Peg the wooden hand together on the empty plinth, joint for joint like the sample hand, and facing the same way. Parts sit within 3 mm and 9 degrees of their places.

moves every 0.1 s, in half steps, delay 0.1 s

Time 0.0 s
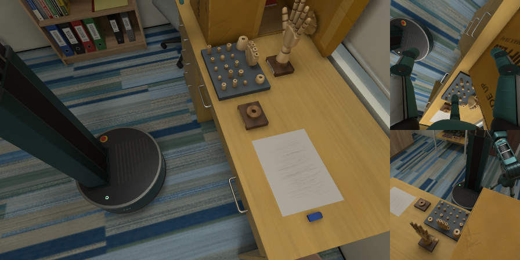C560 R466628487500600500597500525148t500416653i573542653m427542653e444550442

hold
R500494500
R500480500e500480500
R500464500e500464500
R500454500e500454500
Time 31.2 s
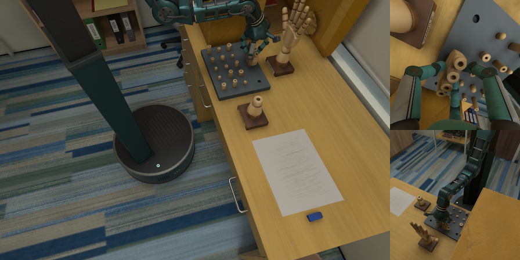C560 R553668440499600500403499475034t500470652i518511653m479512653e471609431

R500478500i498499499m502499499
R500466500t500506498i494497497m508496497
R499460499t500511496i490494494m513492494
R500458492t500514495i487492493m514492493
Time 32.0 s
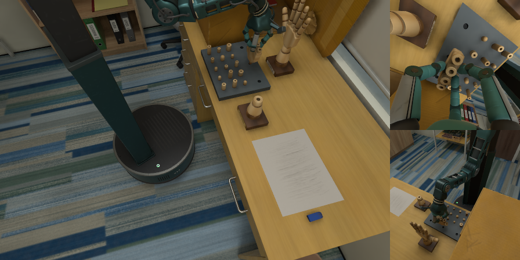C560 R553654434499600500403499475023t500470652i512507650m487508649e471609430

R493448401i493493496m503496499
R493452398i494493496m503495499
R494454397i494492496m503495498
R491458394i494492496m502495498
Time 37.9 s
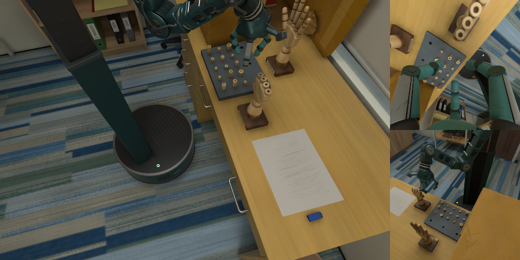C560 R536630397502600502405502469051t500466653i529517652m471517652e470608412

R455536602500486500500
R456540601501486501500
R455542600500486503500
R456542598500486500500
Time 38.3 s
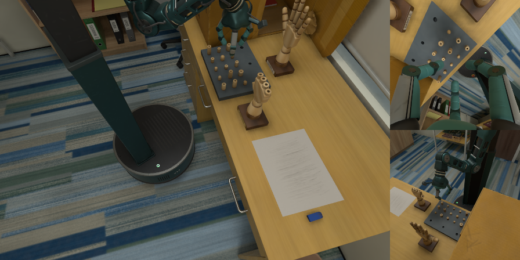C560 R527637418501600501409501459051t500466653i529517652m471517652e457614423

R456546595500486500500
R457550594500486500500
R459554592500486500500
R459558592500486500500
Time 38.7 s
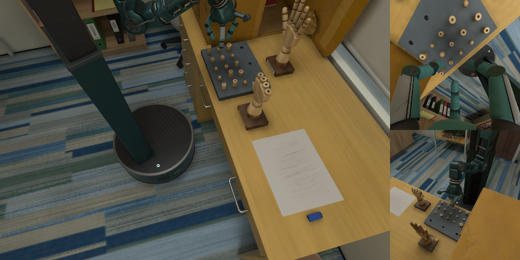C560 R518647438501600500413501450051t500466653i529517652m471517652e443616429

R463562585501488501500
R468570576501492501500
R474568558500494500500
R484556535
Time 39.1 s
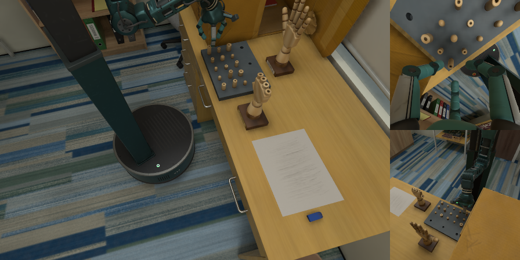C560 R510661454500600500417499444051t500466653i529517652m471517652e434616429

R494536516
R499516504
R500504500
hold
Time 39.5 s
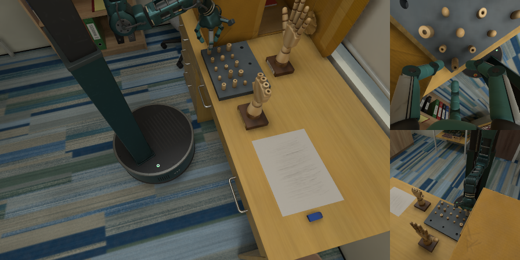C560 R509667458500600500418500443051t500466653i529517652m471517652e432616428

hold
R501508499t500505500i496498500m504498500
R501518499501502501500
R501522499t500505500i496498500
R500518500t500505500i496498500m504498500
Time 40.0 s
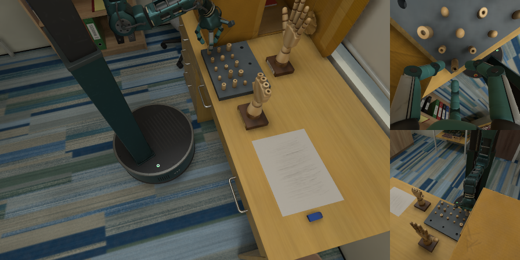C560 R509669457500600500418500443045t500469653i527515652m473515652e432616428

R500516500t500505500i496498500m504498500
R500516500t500505500i496498500
R500514500t500505500i496498500m504498500
R500510500t500505500i496498500m504498500
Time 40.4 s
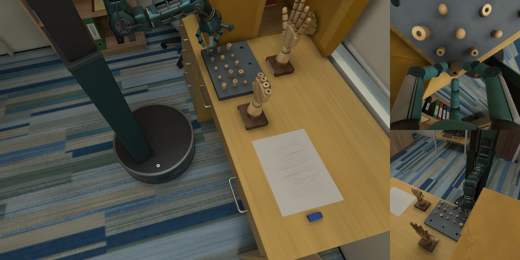C560 R509673457499600500417500444035t500475653i523513652m477513652e432616428

Rt500505500i496498500m504498500
Rt500505500i496498500m504498500
Rt500505500i496498500m504498500
Rt500505500i496498500m504498500
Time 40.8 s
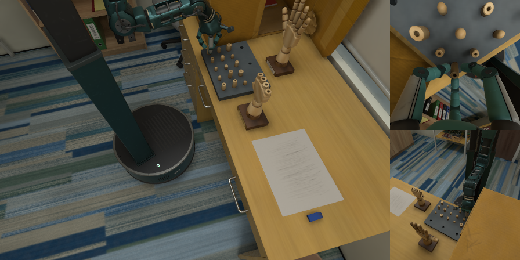C560 R509674457499600500417500444025t500481653i518511652m481511652e432616428

Rt500505500i496498500m504498500
Rt500505500i496498500m504498500
Rt500505500i496498500m504498500
Rt500503498i497498498m503498498
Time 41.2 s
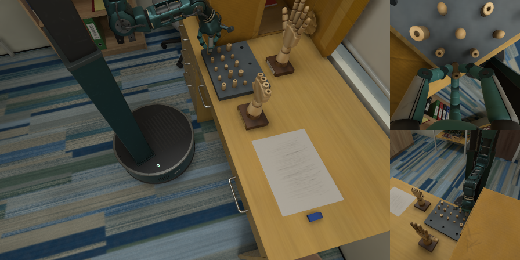C560 R509674457500600500417500444015t500487653i515508653m485509653e432616428

R500498500t500506496i492495495m508495495
R500482500t500510494i487493492m513493492
R500464500t500511494i486492492m513492492
R501456496t500510495i487493493m513493493
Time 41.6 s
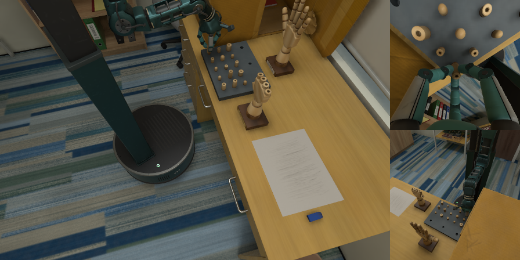C560 R509671457500600500417500444012t500488652i513508652m486508652e432616428

R505454488
R516442471500502500500
R525430452
R533426438497506500500
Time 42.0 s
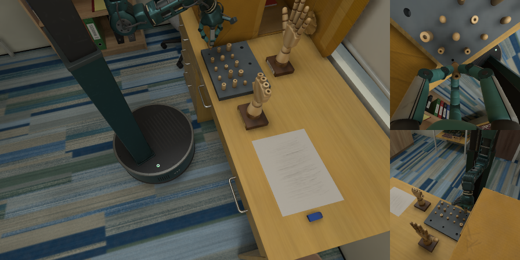C560 R511660453500600501417500444012t500488652i513508652m486508652e433616428

R537430428497508500500
R539434422497510500500
R542438419497510500500
R543440417497508500500
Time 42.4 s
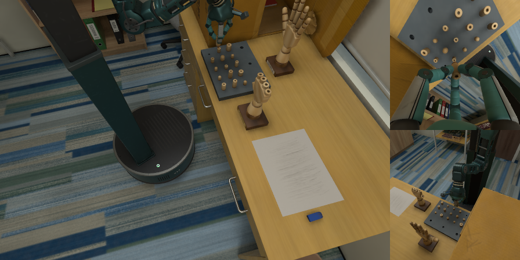C560 R519646438500600500414500449012t500488652i513508652m486508652e441616429

R543444415497508500500
R544446413497510500500
R543448415497510500500
R544450413497508500500
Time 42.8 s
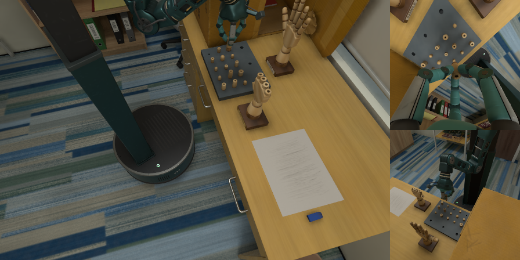C560 R528635421501600498411500455012t500488652i513508652m486508652e456614426

R543452412497508500500
R544454410499510499500
R546456409499510499500
R546460409497510500500
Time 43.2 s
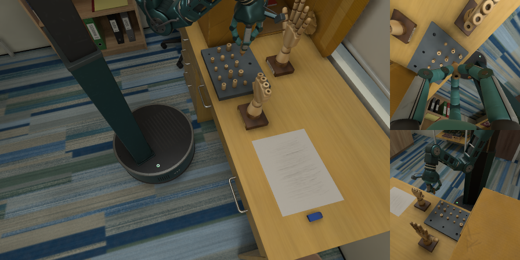C560 R537625402501600498408500461012t500488652i513508652m486508652e470609417

R546464409497508500500
R546472412499506499500
R542480416499504499500
R531496436
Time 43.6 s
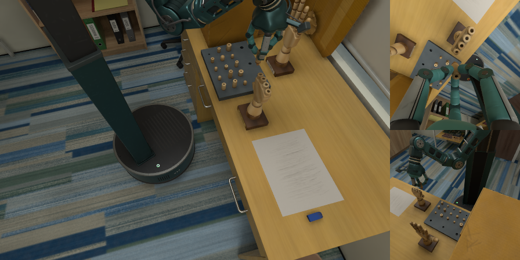C560 R546618384500600497406499466012t500488652i513508652m486508652e481600406

R520508461
R508510483
hold
hold
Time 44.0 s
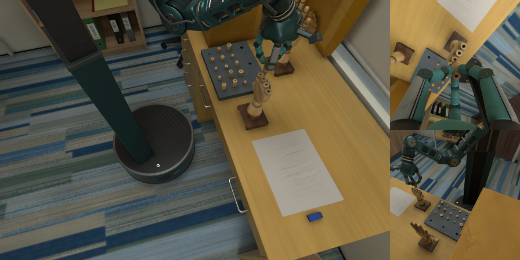C560 R550619376500600496406499466012t500488652i513508652m486508652e484596401

hold
R504506501497502503500
R506510503495502509500
R506512503495500509500
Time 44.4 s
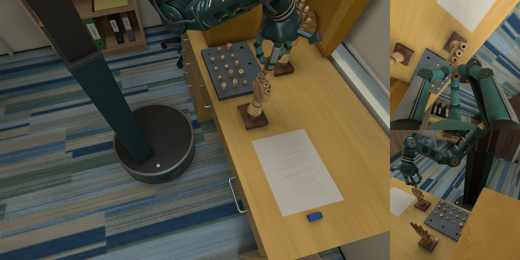C560 R550620376499600495406498467012t500488652i513508652m486508652e484596401

R504512501496500507500
R500514500
R500516500
R499518499
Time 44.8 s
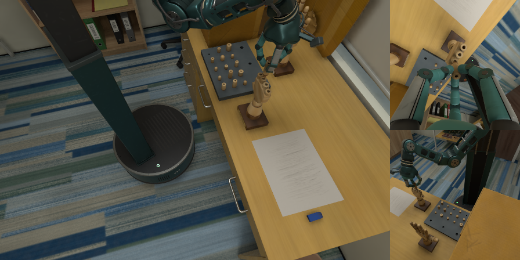C560 R551622376495600493406493467012t500488652i513508652m486508652e486595402

R500516500
R500514500
R500512500
R500508500
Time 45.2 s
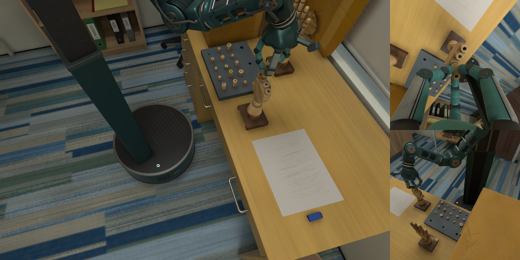C560 R551626376495600493406493467012t500488652i513508652m486508652e485596403

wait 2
R500500500t500505498i493497497m507496497
Rt500501500i499500500m501500500
R500498500t500499500i501500500m499500500
Rt500498500i501501500m499501500
Rt500498499i502501499m498501499
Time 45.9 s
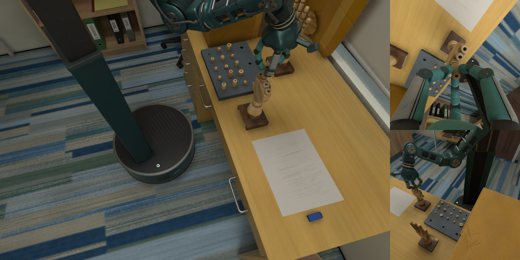C560 R551626376495600493406493467015t500487653i514508652m485509652e485596403

Rt500497499i502501499m498501499
R501494501t500490500i507504500m493504500
R500482503i506503501
R500462506m496502501
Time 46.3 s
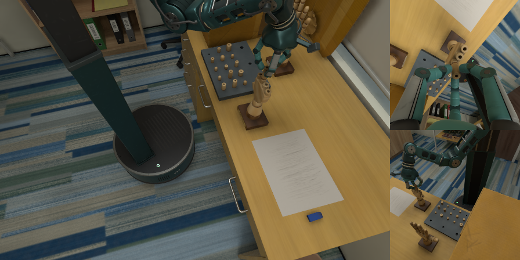C560 R551626376495600493406493467022t500483652i517510652m482510651e485596403

R498448514
R486466544t500499500
R471500576501500499500
R460540591504500498500
